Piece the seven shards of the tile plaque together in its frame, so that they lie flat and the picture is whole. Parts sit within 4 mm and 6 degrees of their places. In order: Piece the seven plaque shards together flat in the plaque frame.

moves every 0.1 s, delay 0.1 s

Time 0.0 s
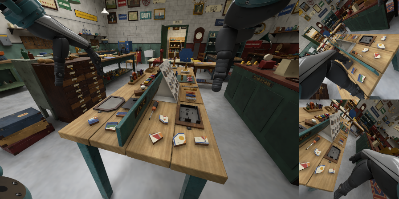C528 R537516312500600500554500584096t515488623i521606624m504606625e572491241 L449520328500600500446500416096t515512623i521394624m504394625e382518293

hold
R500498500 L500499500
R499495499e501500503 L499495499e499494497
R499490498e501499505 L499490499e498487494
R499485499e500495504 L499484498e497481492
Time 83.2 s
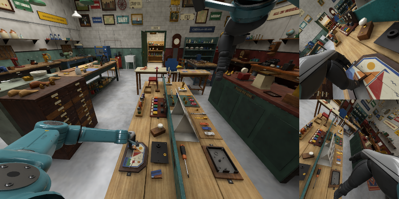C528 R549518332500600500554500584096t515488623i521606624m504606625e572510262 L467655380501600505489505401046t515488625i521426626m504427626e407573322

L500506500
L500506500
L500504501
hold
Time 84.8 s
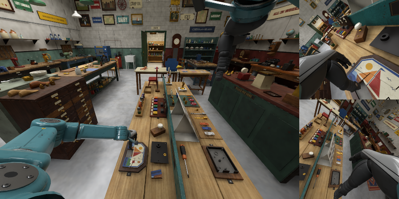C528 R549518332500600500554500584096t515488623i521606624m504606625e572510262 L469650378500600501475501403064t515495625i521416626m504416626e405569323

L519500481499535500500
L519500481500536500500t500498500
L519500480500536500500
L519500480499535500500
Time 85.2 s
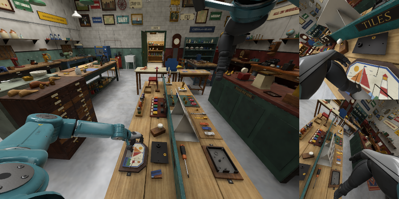C528 R549517332500600500554500584096t515488623i521606624m504606625e572510262 L477649370500600500432500427072t515497624i521410626m504410625e404565323

L518500482500534500500e513491511
L517500484500532500500
L517500483500533500500
L518500481500535500500
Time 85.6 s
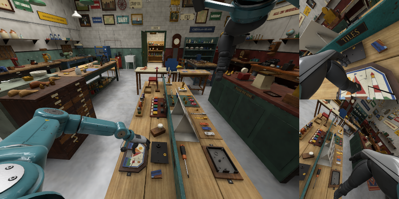C528 R549518332500600500554500584096t515488623i521606624m504606625e572510262 L485649362500600500404500473071t515496625i521410626m504410625e410563328

L520500480500536500500
L520500480499536500500
L520500480499536500500
L519500480500536500500
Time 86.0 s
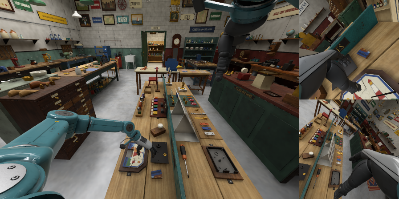C528 R549518332500600500554500584096t515488623i521606624m504606625e572510262 L492649355500600500402500517071t515496625i521410626m504410625e416567330

L519500481500536500500e531506509
L519500481500536500500
L519500481500536500500
L519500481500535500500
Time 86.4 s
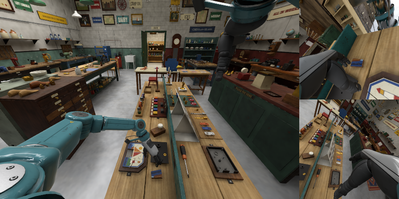C528 R549518332500600500554500584096t515488623i521606624m504606625e572510262 L500649347500600500424500565071t515496625i521410626m504410625e429570334

L518501481500535500500
L518502482500534500500e541502502
L515502486500526500500
L510502491500517500500
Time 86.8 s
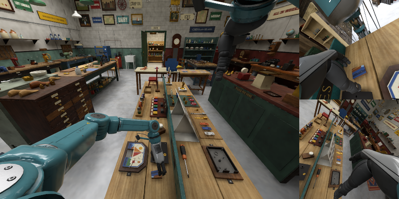C528 R549518332500600500554500584096t515488623i521606624m504606625e572510262 L508649339500600500465500594071t515496625i521410626m504410625e446573335

L504502495500508501500
hold
L500500500501500500500
L500500500
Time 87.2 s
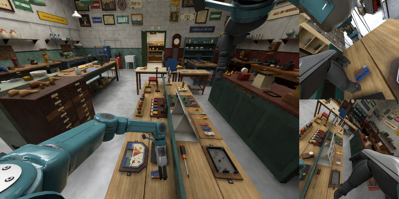C528 R549517332500600500554500584096t515488623i521606624m504606625e572510262 L511650336500600500480500598071t515496625i521410626m504410625e452573335

hold
hold
L498503499t500497500i500502500m500504500
L496506498t500496500i500503500m500505500
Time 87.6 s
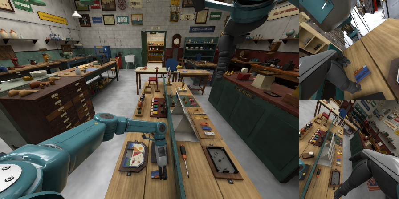C528 R549518332500600500554500584096t515488623i521606624m504606625e572510262 L511650336500600500480500598071t515496625i521410626m504411625e451573335

L493511498t500496500i500503500m500505500
L492516497t500496500i500504500m500505500
L493519497t500496500m500505500
L495518498t500496500i500504500m500505500
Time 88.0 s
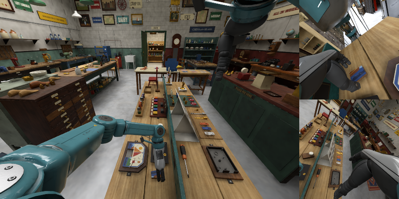C528 R549518332500600500554500584096t515488623i521606624m504606625e572510262 L508655335500600500480500598061t515492625i521414626m504417625e450575334

L497513499t500496500i500504500m500505500
L499508499t500496500i500504500m500505500
Lt500496500i500504500m500505500
Lt500496500i500504500m500505500
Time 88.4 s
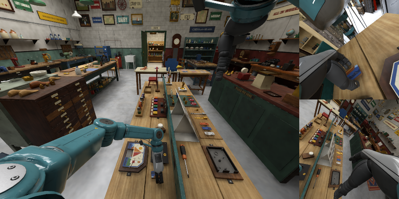C528 R549518332500600500554500584096t515488623i521606624m504606625e572510262 L507660335500600500480500598052t515487625i521419626m504423625e451578333

Lt500496500i500505500m500505500
Lt500496500i500505500m500505500
Lt500496500i500506500m500505500
Lt500496500i500506500m500505500
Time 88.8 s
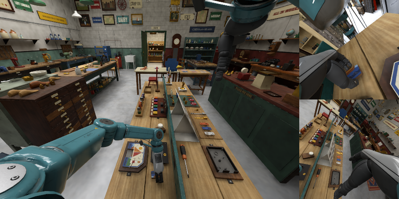C528 R549518332500600500554500584096t515488623i521606624m504606625e572510262 L507660335500600500480500598041t515483625i521424626m504429625e451578333

Lt500499500i500506500m500502500
Lt499500500i500506500m500499500
Li500506500
Li500507500
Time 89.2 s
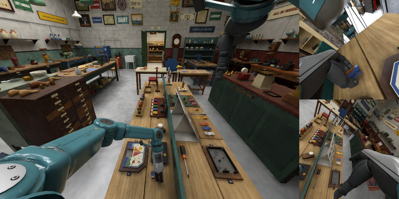C528 R549518332500600500554500584096t515488623i521606624m504606625e572510262 L507660335500600500480500598037t515482625i521432626m504429626e451578333

Li500507500
Lt501493499i500503499m500502499
Lt501487498i500505498m500504499
Lt502482497i500507497m500505499
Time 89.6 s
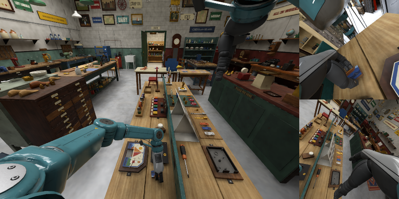C528 R549518332500600500554500584096t515488623i521606624m504606625e572510262 L507660335500600500480500598034t515481625i521434626m504430625e451578333

Lt501485497
Lt501485497i499510497m500505499
hold
L498492502500499500500
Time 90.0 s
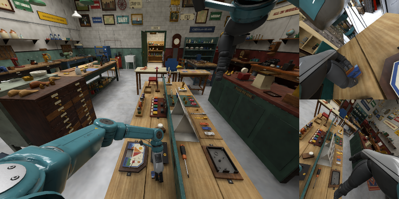C528 R549518332500600500554500584096t515488623i521606624m504606625e572510262 L507660335500600500480500598033t515480624i521434626m504431625e451578333

L495477504500496500500
L487466510500489500500e470479508
L476462517499480500500e456475506
L467470524499472500500e448479500
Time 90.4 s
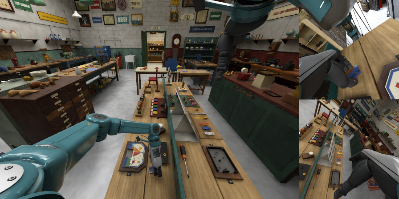C528 R549518332500600500554500584096t515488623i521606624m504606625e572510262 L503650337500600501470499595033t515480624i521434626m504431625e444574335

L462485528500467500500e448486494
L460497529500465500500e452490489
L460501529500465500500e456491486
L460504529500465500500e461492485
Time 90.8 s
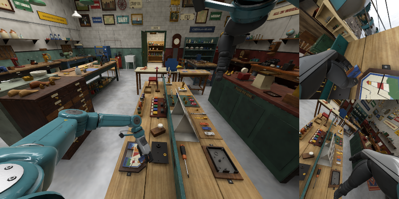C528 R549518332500600500554500584096t515488623i521606624m504606625e572510262 L487644349500600500429500570033t515480624i521434626m504431625e423567333

L460509529500465500500e466495484
L461513528500466500500e473496486
L463516526500468500500
L471515521500475500500
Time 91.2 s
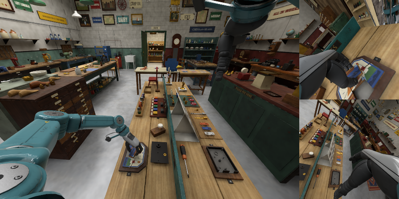C528 R549518332500600500554500584096t515488623i521606624m504606625e572510262 L471648361500600500404500527033t515480624i521434626m504431625e409564326

L482511513501485500500
L492505506501493500500
L497502502
L499500500500499500500
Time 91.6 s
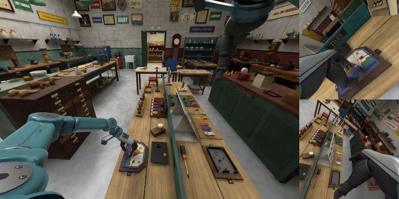C528 R549518332500600500554500584096t515488623i521606624m504606625e572510262 L464652366500600500400500507033t515480624i521434626m504431625e405565324

L500500500
hold
L501500500
hold
hold
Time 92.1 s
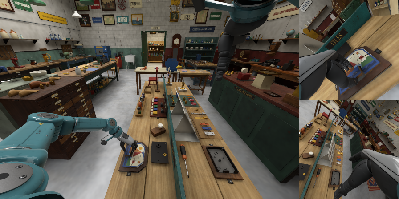C528 R549518332500600500554500584096t515488623i521606624m504606625e572510262 L464652366500600500400500507033t515480624i521434626m504431625e405565324

hold
L500501500500501498500
L499502500500501494500m501506498
L499501500499502491500
